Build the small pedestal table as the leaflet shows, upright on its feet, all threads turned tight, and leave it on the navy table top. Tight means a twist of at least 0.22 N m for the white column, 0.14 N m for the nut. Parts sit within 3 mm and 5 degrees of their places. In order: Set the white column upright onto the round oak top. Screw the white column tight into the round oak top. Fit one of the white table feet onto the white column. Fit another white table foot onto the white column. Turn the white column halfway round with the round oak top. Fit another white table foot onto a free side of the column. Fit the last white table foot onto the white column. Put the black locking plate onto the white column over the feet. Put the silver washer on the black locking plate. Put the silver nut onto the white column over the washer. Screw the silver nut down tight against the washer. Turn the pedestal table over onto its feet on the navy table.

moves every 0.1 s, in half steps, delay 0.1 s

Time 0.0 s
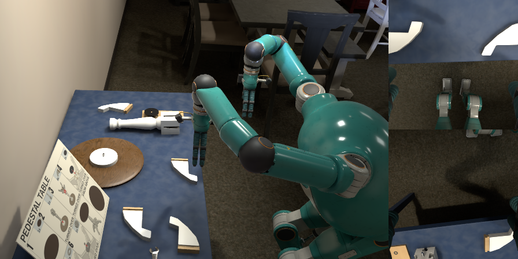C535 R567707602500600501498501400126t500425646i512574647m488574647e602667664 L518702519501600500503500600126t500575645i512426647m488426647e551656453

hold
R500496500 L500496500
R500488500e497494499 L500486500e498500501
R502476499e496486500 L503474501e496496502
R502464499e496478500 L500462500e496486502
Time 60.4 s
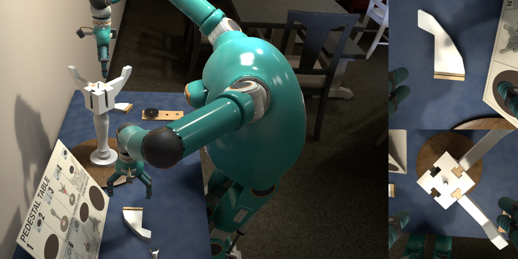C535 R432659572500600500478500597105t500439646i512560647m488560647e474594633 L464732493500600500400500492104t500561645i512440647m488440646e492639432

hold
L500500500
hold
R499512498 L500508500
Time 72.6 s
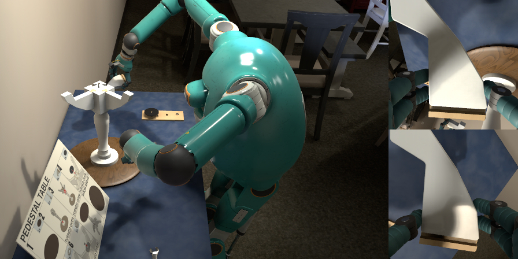C535 R427722667467592522427460556056t500459645i512530646m488533647e500625682 L471718529506571570411536471056t500541645i512468646m488468646e499647427

R492450480548434523500 L507458615550464465500
R491452478549434522500 L512460615550470470500
R491448478551438525500 L518450614548476480500
R492450475554440526500 L524444609546482490500
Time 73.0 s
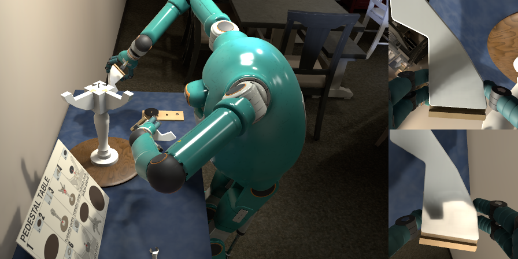C535 R425710663439574527422438496056t500459645i512530646m488533647e507623684 L471707554497540592434568468056t500541645i512468646m488468646e494659433

R492452471557440527500 L524430600545486500500
R492454471558444529500 L521418588541486506500
R493454468559446528500 L503406572535484507500
R493454468560448530500 L485396557530480502500
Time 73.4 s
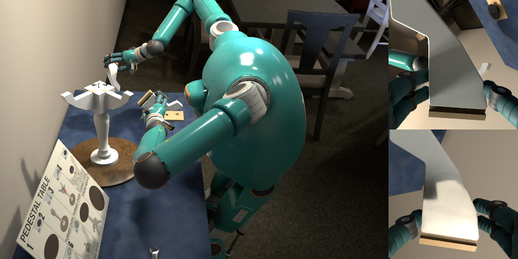C535 R422699657415548521450439439056t500459645i512530646m488533647e512624687 L476691576486508599439577485056t500541645i512468646m488468646e484666446

R493454468563450531500 L461394542527474491500e459476552
R495454469564454532500 L443398529525470474500e462464549
R493454468565456534500 L428406517527468457500e470470542
R493456468566458536500 L418418511531464446500e475482542
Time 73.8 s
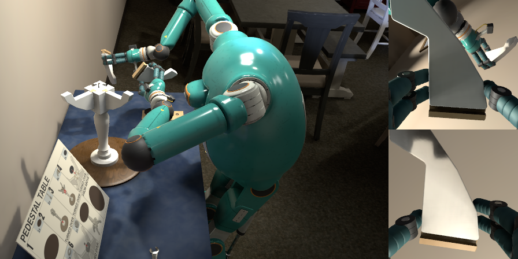C535 R421688649402521502491471405056t500459645i512530646m488533647e515625688 L467668586467491594447585490056t500541645i512468646m488468646e475662458

R492456466567460538500 L416444503532458443500e478502549
R491454464567460538500 L419474496531454442500e485522557
R492456462567462538500 L427510488528452445500e492544558
R491456460566464540500 L436536481522454455500e500552552
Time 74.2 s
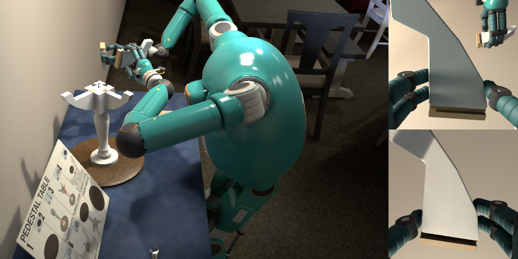C535 R419678641403499476523524406056t500459645i512530646m488533647e516625688 L449655586436492577489599502056t500541645i512468646m488468646e470661468

R490460458567466542500 L454550476513468473500e508546525
R488460455568468544500 L473544478505486488500
R487462453566470545500e482490491 L488528486501496497500
R486464451566472545500
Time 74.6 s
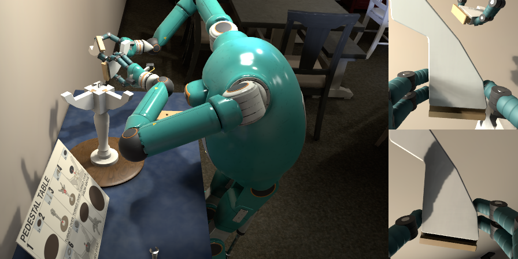C535 R416668632415490449528574439056t500459645i512530646m488533647e515624688 L438664582419501559510599512056t500541645i512468646m488468646e471670474

R486464451565474548500
R485468449564476550500
R484468452560478550500
R483470455553482547500
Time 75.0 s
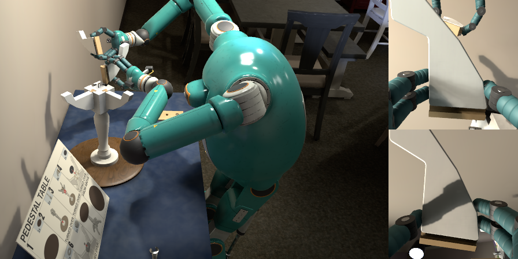C535 R414661620431493428503599487056t500459645i512530646m488533647e510622686 L437666581419501559510599512056t500541645i512468646m488468646e472671473

R486476464544486538500
R492482475532490526500
R495490487516494514500
hold
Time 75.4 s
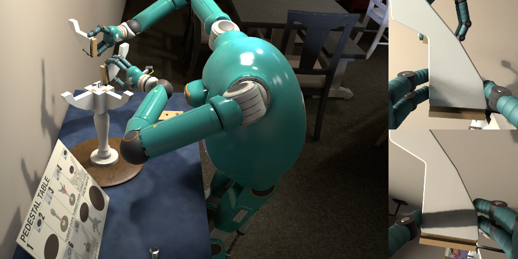C535 R411656612441500419474594520056t500459645i512530646m488533647e506621684 L437665581419501559510599512056t500541645i512468646m488468646e472671473

hold
hold
L498500496
L497502495501500497500
L497504495
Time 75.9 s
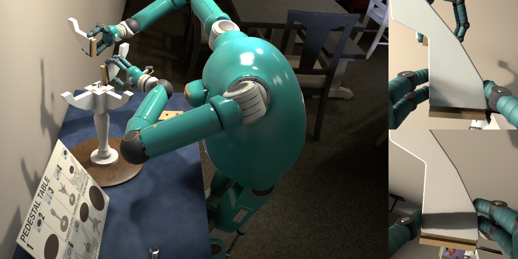C535 R411656612441501419472594521056t500459645i512530646m488533647e506621683 L437665581419501559510599512056t500541645i512468646m488468646e472671473

L499506498500500500500
L500508500
L500508500
L500506500498500501500
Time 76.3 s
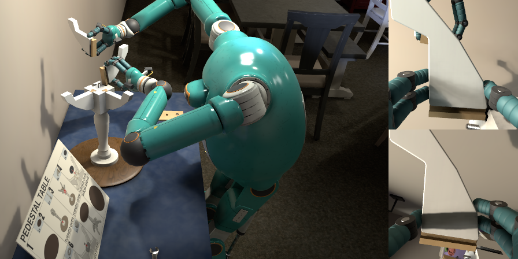C535 R411656612441501419472594521056t500459645i512530646m488533647e506621683 L437667580419502559511599513056t500541645i512468646m488468646e473672472

L501506502496500502500
L501508502496500505500
L501508502494500505500
L501508502493500504500
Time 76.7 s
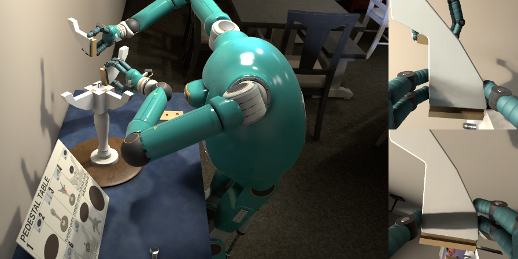C535 R411656612441501419472594521056t500459645i512530646m488533647e506621683 L437668580419501559509599510056t500541645i512468646m488468646e473672472

L501508502494500505500
L503512501492500506500
L503514501493500504500
L501508502496500502500
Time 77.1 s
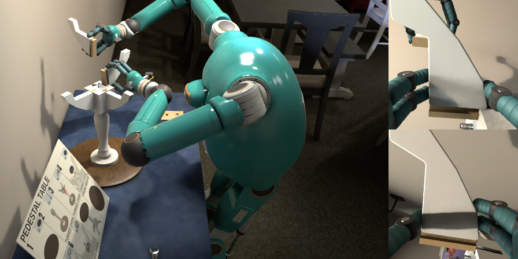C535 R411656612441501419472594521056t500459645i512530646m488533647e506621683 L437671581419501559505600505056t500541645i512468646m488468646e473672472

hold
L500500500
hold
L500502500
L500512500e499500498
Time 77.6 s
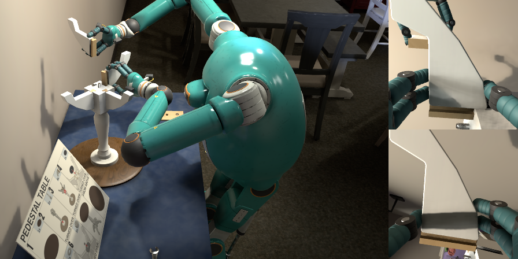C535 R411656612441501419472594521056t500459645i512530646m488533647e506621683 L438672581419502559504600503056t500541645i512468646m488468646e473673473

L500524500
L500530500
L502536499
L502534499
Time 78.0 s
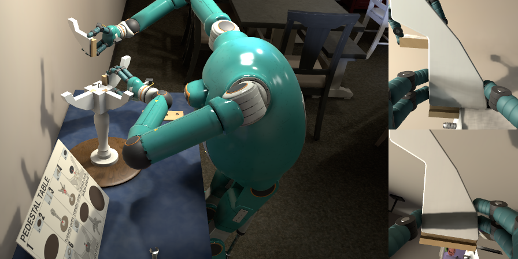C535 R411656612441501419472594521056t500459645i512530646m488533647e506621683 L438678581419502559504600503056t500541645i512468646m488468646e474676472

L500532500
L500528500e504510500
L500522500
L500514500
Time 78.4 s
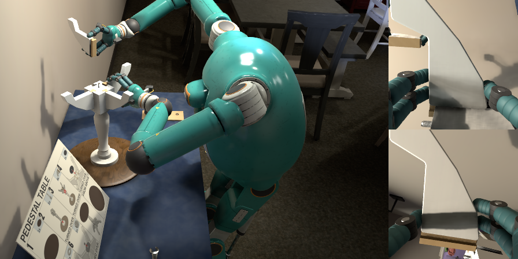C535 R411656612441501419472594521056t500459645i512530646m488533647e506621683 L438684581419501559504600503056t500541645i512468646m488468646e476679472

L500510500
L500506500
hold
hold
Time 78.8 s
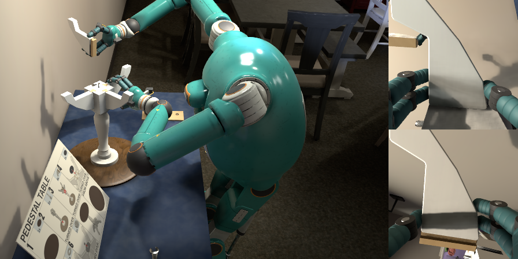C535 R411656612441501419472594521056t500459645i512530646m488533647e506621683 L438685581419501559504600503056t500541645i512468646m488468646e476680472

R498506474497498504500e482502491 Lt500480497i500516496m500516497
R498512443495498507500e462506483 Lt500493499i500506499m500506499
R500518412493502508500e451516478 Lt500501500i500499500m500499500
R505520396492504506500e447522476 L499502498t500502500i500498500m500498500
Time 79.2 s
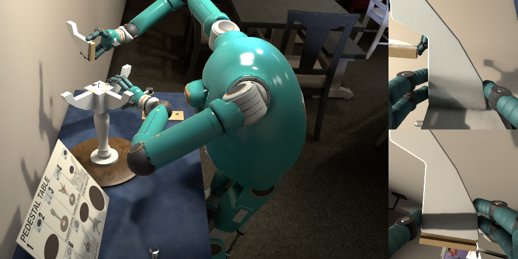C535 R410657603442496419469593518056t500459645i512530646m488533647e502621682 L438686581419501559504600503058t500541645i512467647m488466647e476680472

R513518394501504497500 Lt500504500i500498500m500498500
R519516405511502490500 L503500496t500505500i500497500m500497500
R523530436 L520500485t500511500i500486500m500485500
R522536468504498498500 L538498474t500507500i500487500
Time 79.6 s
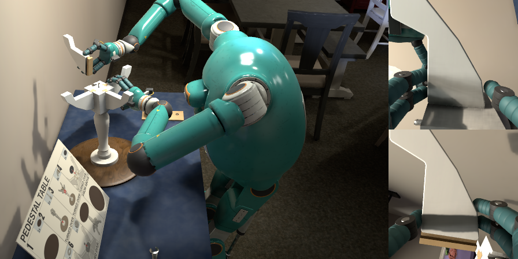C535 R414663581440500420472594521056t500459645i512530646m488533647e491625676 L439686579419502559504600503070t500548645i512461647m488460647e477681471

R512526489 L557498462t500502500m500491500e516510465
R504508498 L566498453e520510460
L557498457e520510465
L541498470
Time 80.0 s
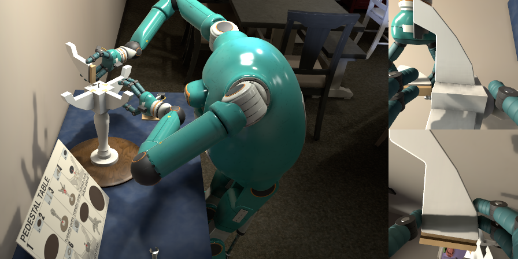C535 R416666579441500419472594521056t500459645i512530646m488533647e490627675 L451686571419502559504600503082t500551645i512451647m488451647e480683465

L521500485
hold
hold
hold
hold
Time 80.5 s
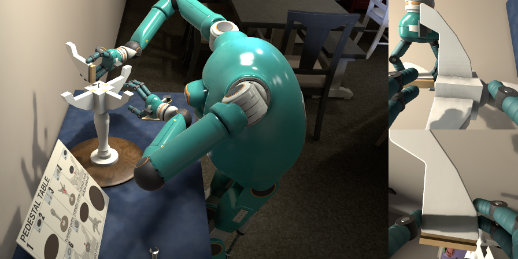C535 R416666579441500419472594521056t500459645i512530646m488533647e490627675 L455685568419502559504600503082t500550645i512451647m488451647e483684461

R502506504
R505510506
R505512504
R501508502498500501500
R500508500e493498495
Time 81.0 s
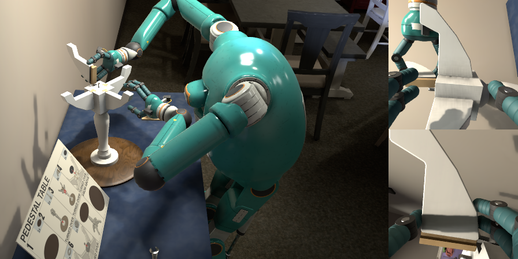C535 R416668580441500419472594521056t500459645i512530646m488533647e490628676 L455685568419502559504600503082t500550645i512451647m488451647e483684461

R500508500
R499506498499500498500
R500506500498500496500
R500510500497500495500
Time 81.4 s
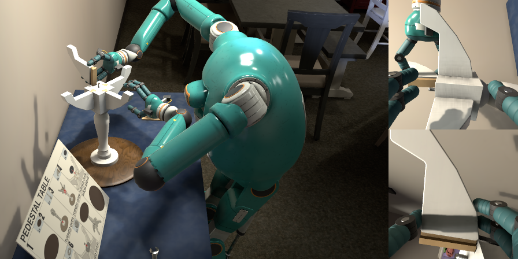C535 R416669580441499419472594520056t500459645i512530646m488533647e489628675 L455685568419501559504600503082t500550645i512451647m488451647e482684462

R500512500496500493500
R498506501495500494500 L500500500
R498506501495500494500
R498512501495500494500
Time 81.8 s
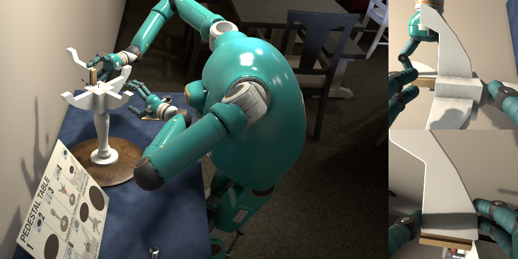C535 R416671580441500419476596517056t500459645i512530646m488533647e488628675 L455685568419502559504600503082t500550645i512451647m488451647e482684462

R498514501495500494500
R498510501497500495500
R500502500
hold
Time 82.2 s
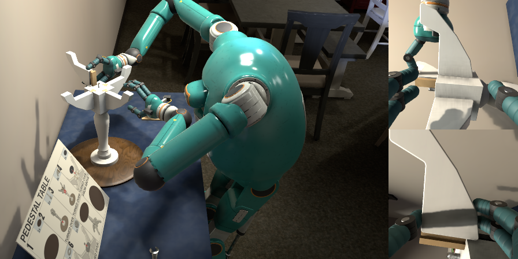C535 R416674580441500419481597514056t500459645i512530646m488533647e487630674 L455685568419502559504600503082t500550645i512451647m488451647e482684462

hold
R500512500
R500526500
R500534500
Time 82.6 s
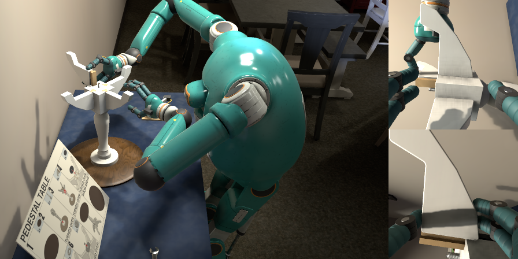C535 R416675580441500419481597514056t500459645i512530646m488533647e487630674 L455685568419502559504600503082t500550645i512451647m488451647e482684462

R500534500
R500532500
R500532500
R500528500
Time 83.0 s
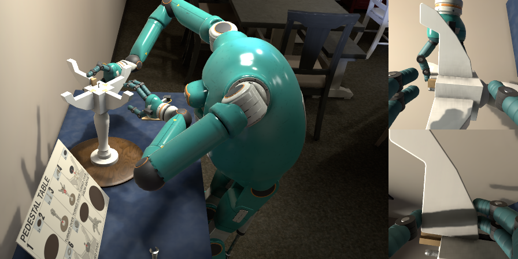C535 R416682580441500419481597514056t500459645i512530646m488533647e485635673 L455685568419502559504600503082t500550645i512451647m488451647e482684462

R500522500
R500516500
R500510500
R500504500
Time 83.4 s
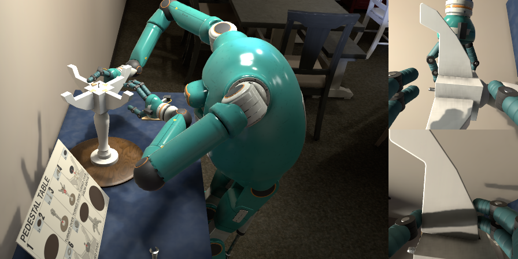C535 R416687580441500420481597514056t500459645i512530646m488533647e483638672 L455685568419502559504600503082t500550645i512451647m488451647e482684462

hold
R500502500
hold
Rt500520496i500486497m500483496
Rt500507499i500495499m500494499
Rt500499500i500501500m500501500
Rt500499500i500502500m500502500
Rt500498500i500504500m500504500
Rt500497500i500505500m500505500
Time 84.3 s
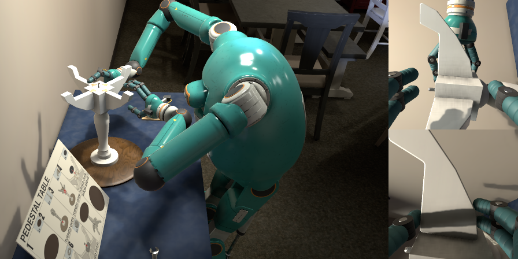C535 R416688581441500420481597514060t500456645i512531646m488534647e483638672 L455685568419502559504600503082t500550645i512451647m488451647e482684462

Rt500489500i500517500m500514500
R500500500t500489500m500513500
Rt500495500
Rt500502500
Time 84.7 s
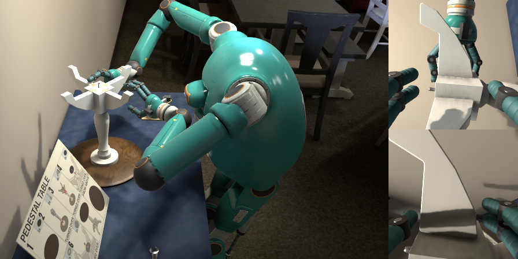C535 R416688580441500420481597514081t500447645i512544647m488545647e483638672 L455685568419502559504600503082t500550645i512451647m488451647e482684462

Rt500505500
hold
Rt500502500
hold
R503500505
R516500523e514488511
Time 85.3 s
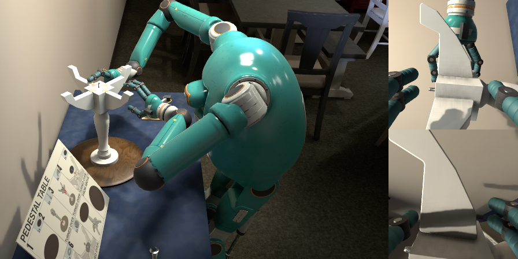C535 R416688581441500420481597514082t500450645i512549646m488549647e484638672 L455685568419502559504600503082t500550645i512451647m488451647e482684462

R533502546
R548502572502502499500
R555512593507504496500
R543522602518512491500
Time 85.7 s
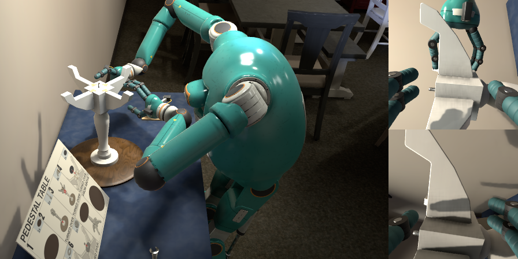C535 R422688590440501420482597515082t500450645i512549646m488549647e491635678 L455686568419502559504600503082t500550645i512451647m488451647e483684462

R532538605533520485500
R540548596547516483500
R557554585555510481500
R566558576562500480500
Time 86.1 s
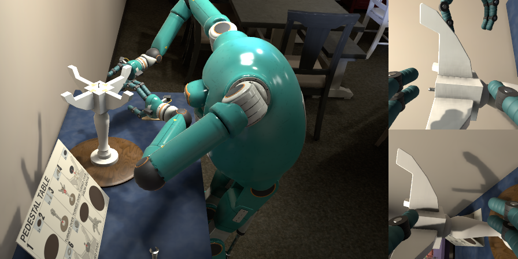C535 R432696613433525430494592539082t500450645i512549646m488549647e510628687 L455685568419502559504600503082t500550645i512451647m488451647e483684461

R571558572564492476500
R565554579564492472500
R559552584563490465500
R558552583562484459500
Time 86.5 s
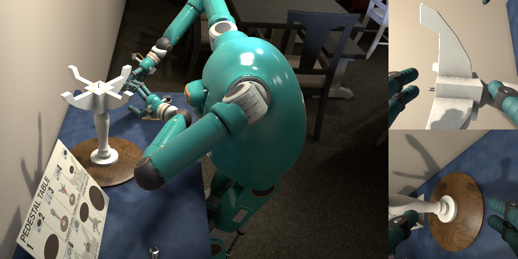C535 R447709630442565451506563577082t500450645i512549646m488549647e527622690 L455685568419502559504600503082t500550645i512451647m488451647e483684461

R557552581562476455500
R550556584559470452500
R543564579552470448500
R529578561539476458500
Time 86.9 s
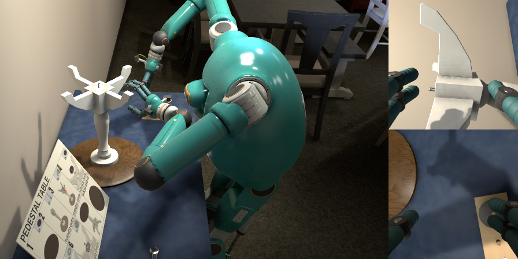C535 R460722650475595482504520598082t500450645i512549646m488549647e526622690 L455685568419502559504600503082t500550645i512451647m488451647e483684462

R515588542525484469500
R506578521512492485500
R503560505504498495500
R502532499
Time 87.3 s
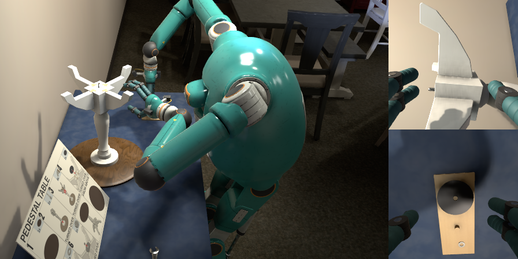C535 R465739660500600500493500600082t500450645i512549646m488549647e510628687 L455686568419502559504600503082t500550645i512451647m488451647e483684462

R500510500
hold
hold
R504518498
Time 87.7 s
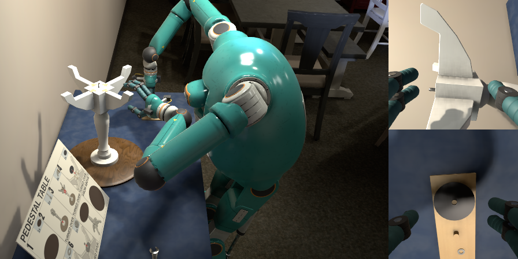C535 R465743660500600500494500600082t500450645i512549646m488549647e508630686 L455685568419502559504600503082t500550645i512451647m488451647e483684462

R506536499502500499500e478512493
R508546503e473518491
R504544503
R504540500
